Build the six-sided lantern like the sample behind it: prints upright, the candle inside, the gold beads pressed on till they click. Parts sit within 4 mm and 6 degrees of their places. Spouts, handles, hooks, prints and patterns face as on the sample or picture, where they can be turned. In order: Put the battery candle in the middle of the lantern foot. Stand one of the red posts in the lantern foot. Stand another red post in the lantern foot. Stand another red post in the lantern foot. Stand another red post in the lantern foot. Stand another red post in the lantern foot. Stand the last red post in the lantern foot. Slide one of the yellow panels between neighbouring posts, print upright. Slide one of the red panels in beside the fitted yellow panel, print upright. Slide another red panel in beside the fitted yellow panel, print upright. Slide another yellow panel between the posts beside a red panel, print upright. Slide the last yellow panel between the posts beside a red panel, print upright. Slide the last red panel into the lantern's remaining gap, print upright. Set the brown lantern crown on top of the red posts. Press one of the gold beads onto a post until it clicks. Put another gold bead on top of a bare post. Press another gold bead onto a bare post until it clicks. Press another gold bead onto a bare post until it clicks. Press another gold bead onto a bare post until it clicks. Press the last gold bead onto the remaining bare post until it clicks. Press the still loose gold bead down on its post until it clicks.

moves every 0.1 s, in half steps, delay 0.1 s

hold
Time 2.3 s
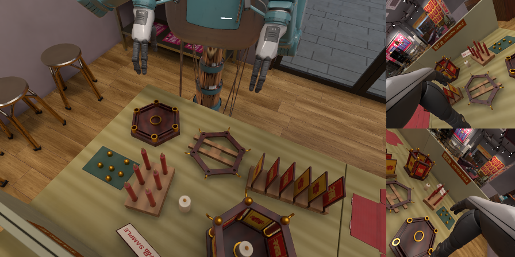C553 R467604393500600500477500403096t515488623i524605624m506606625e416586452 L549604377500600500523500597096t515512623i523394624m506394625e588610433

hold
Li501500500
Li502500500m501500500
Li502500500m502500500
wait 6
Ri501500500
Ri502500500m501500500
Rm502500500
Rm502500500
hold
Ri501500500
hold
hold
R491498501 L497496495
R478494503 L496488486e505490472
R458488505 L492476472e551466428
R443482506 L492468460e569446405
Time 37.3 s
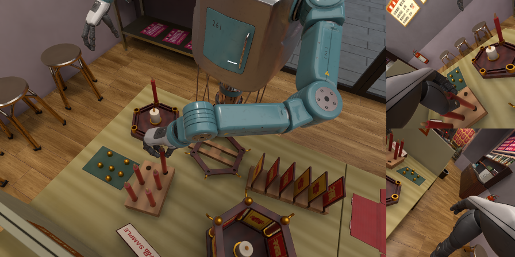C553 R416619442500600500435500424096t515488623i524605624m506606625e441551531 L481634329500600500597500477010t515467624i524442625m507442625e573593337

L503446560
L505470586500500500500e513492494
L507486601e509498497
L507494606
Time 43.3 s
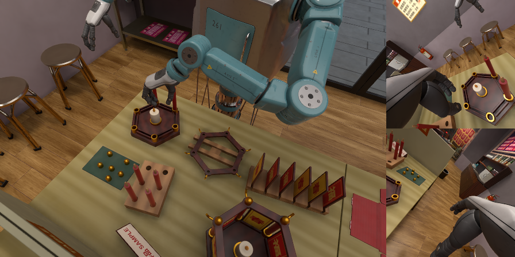C553 R416619442500600500435500424096t515488623i524605624m506606625e441551531 L476628364501600501600499499027t515474625i524432625m507432625e567594339

L470508393497480501500
L469510395499480502500
L469510395499480502500
L469508395497480501500
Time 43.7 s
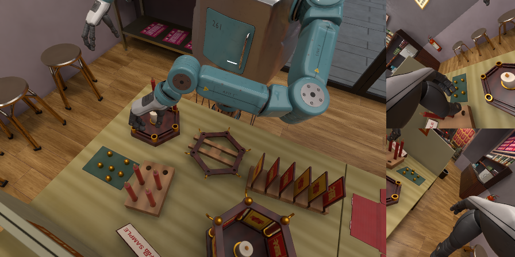C553 R416619442500600500435500424096t515488623i524605624m506606625e441551531 L470630341500600501599500514027t515474625i524432625m507432625e565592339

L471508398497480501500
L471508404497482501500
L478506425497486501500
L485504451499490502500
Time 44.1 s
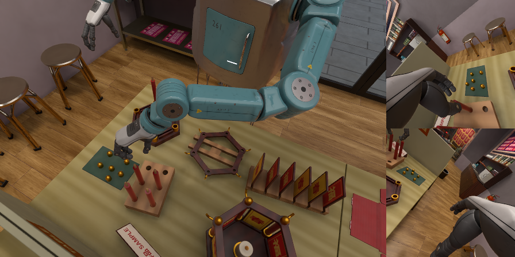C553 R416619442500600500435500424096t515488623i524605624m506606625e441551531 L464631321500600500596500527027t515474625i524432625m507432625e558590341

L494502475500494500500
L496500492
hold
L500500500
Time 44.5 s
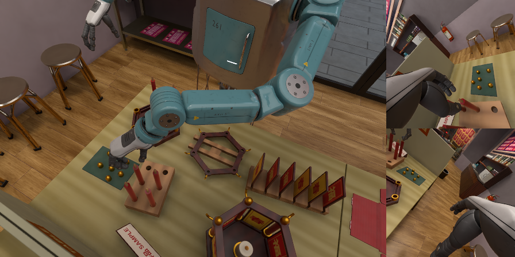C553 R416619442500600500435500424096t515488623i524605624m506606625e441551531 L463631318500600500596500529027t515474625i524432625m507432625e556589342

hold
hold
hold
L499514502
L499532502498500499500
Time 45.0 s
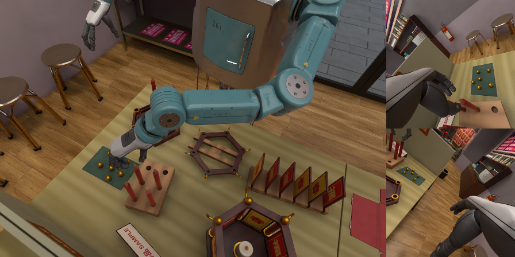C553 R416619442500600500435500424096t515488623i524605624m506606625e441551531 L463632318500600500596500529027t515474625i524432625m507432625e556590342

L499550502e500516506
L500558500e499518508
L500552500
L500540500
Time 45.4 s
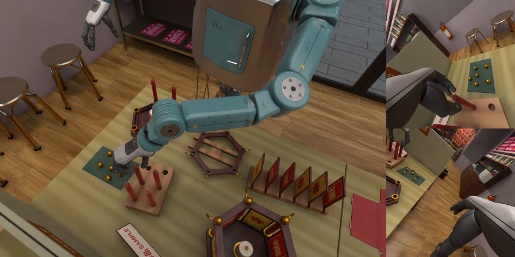C553 R416619442500600500435500424096t515488623i524605624m506606625e441551531 L463643318500600500596500529027t515474625i524432625m507432625e556593344

L500520500
L500506500
L500502500
hold
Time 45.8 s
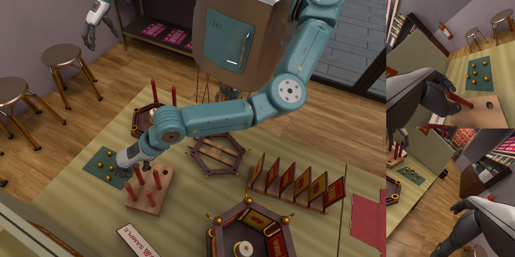C553 R416619442500600500435500424096t515488623i524605624m506606625e441551531 L463646318500600499596500529027t515474625i524432625m507432625e556595344

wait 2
Lt500494500i500505500m500505500
hold
Lt500494500i500505500m500505500
Lt500494500i500505500m500505500
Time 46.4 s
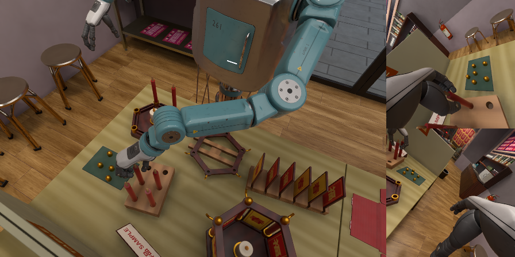C553 R416619442500600500435500424096t515488623i524605624m506606625e441551531 L463646318500600499596500529018t515469625i524436626m507436625e556595344

Lt500495500i500505500m500505500
Lt500495500i500506500m500505500
Lt500499500i500501500m500505500
Lt500497499i500502499m500501499
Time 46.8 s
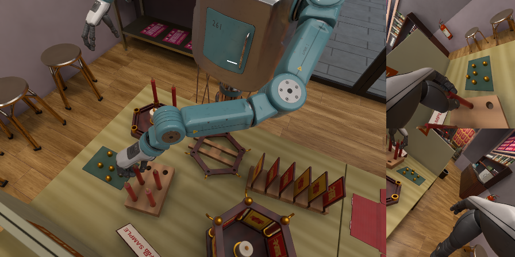C553 R416619442500600500435500424096t515488623i524605624m506606625e441551531 L463646318500600499596500529010t515466625i524440626m507441626e556595344

Lt500495498i499502499
hold
L500490500
L500474500t501496499
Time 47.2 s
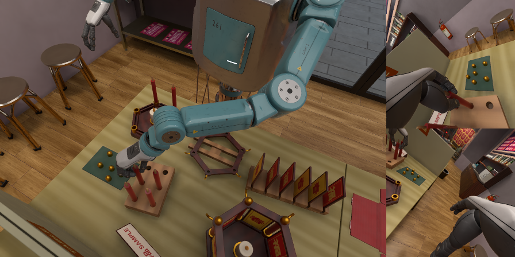C553 R416619442500600500435500424096t515488623i524605624m506606625e441551531 L463646318500600499596500529010t515465625i524440626m507441625e556594344

L497454501
L497438503
L491432514
L481434532500504500500
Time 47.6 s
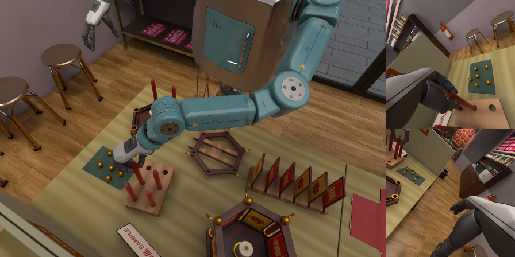C553 R416619442500600500435500424096t515488623i524605624m506606625e441551531 L463635319500600499596500529010t515465625i524440626m507441625e556590342

L465446554500508500500
L451468572500512500500
L446488586500514500500e456488525
L445494591500512500500
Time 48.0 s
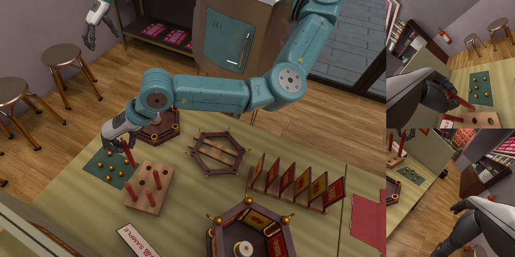C553 R416619442500600500435500424096t515488623i524605624m506606625e441551531 L454626331500600499597500523010t515465625i524440626m507441625e548586346

L450496595500512500500
L458498600500514500500
L471498602501514503500
L482498606502514501500
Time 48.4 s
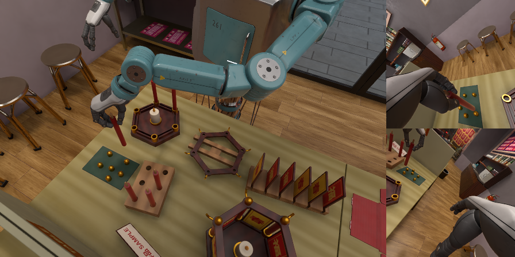C553 R416619442500600500435500424096t515488623i524605624m506606625e441551531 L444625352500600499599500513010t515465625i524440626m507441625e540586353

L494498608500514500500
L502496608500514500500e487504515
L512498605500514500500
L514496606500514500500e488496511
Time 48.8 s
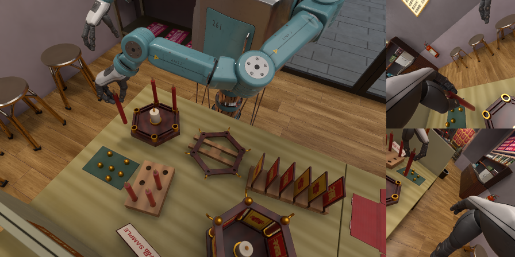C553 R416619442500600500435500424096t515488623i524605624m506606625e441551531 L443625375500600499600501503010t515465625i524440626m507441625e537588356

L515512595500512500500e487484506
L511532575500508500500e490480505
L507546549503506499500e492488504
L504546520e497498501
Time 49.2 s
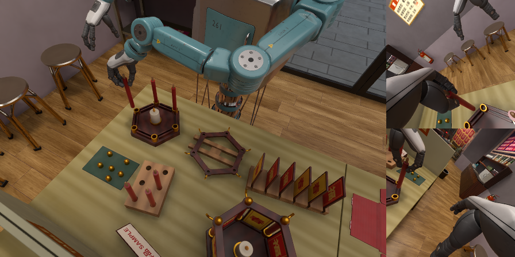C553 R416619442500600500435500424096t515488623i524605624m506606625e441551531 L446629394499600499600501495010t515465625i524440626m507441625e534585358

L501534503
L501514498
hold
L500500500
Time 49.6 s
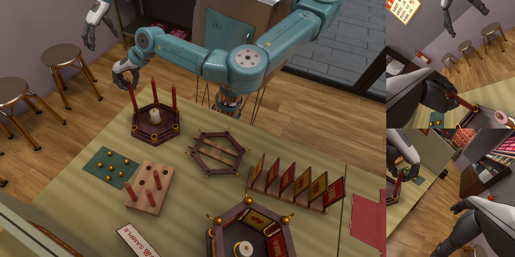C553 R416619442500600500435500424096t515488623i524605624m506606625e441551531 L446635395500600500600500494010t515465625i524440626m507441625e534586358

hold
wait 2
L500502500501500503500
L501506498
L503508499504500501500
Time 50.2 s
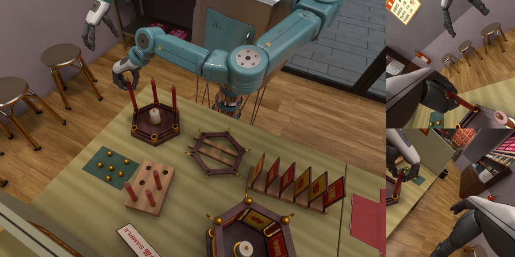C553 R416619442500600500435500424096t515488623i524605624m506606625e441551531 L446635395499600500600501494010t515465625i524440626m507441625e535586357

L502508501504500501500
L500510500
L500514500
hold
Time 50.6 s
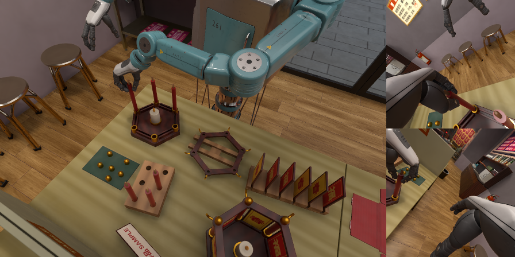C553 R416619442500600500435500424096t515488623i524605624m506606625e441551531 L446637395498600502600502494010t515465625i524440626m507441625e536588357

L500504500
hold
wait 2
L500504500t501492498i500505498m499504499
L500508500t502485495i499509497m499507497
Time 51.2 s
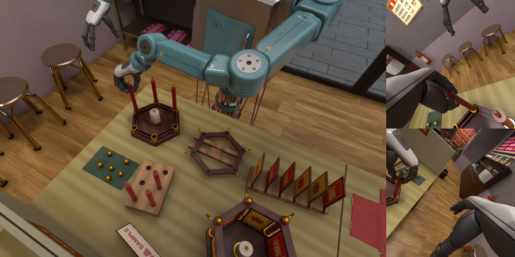C553 R416619442500600500435500424096t515488623i524605624m506606625e441551531 L446638395498600502600502494009t515465625i524440626m506441625e536588357

L500514500t503478492i498512496m499510496
L500518500
L501524498
L501528498500500500500
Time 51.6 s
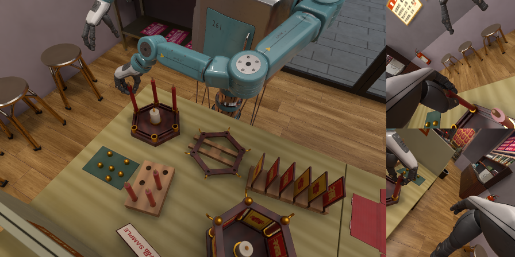C553 R416619442500600500435500424096t515488623i524605624m506606625e441551531 L446641395498600502600502494006t515463624i524440626m506443625e536590358

L501528498
L502526501
L502518501
L503518499
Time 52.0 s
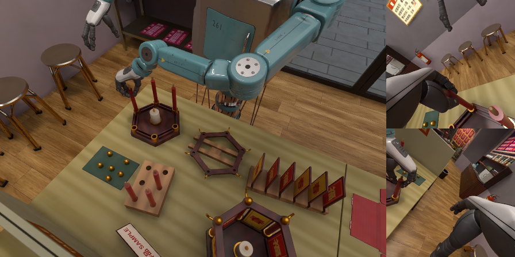C553 R416619442500600500435500424096t515488623i524605624m506606625e441551530 L446643395497600502600503494005t515462624i525440626m505444624e536592358

L501518498t502481493i497513495m500507497
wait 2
L503512499t502486495i498510497m500505498
L503508499t500495498i499503499m500502499
L501506498t500501500i500499500m500499500
L501504498t500501500i500499500
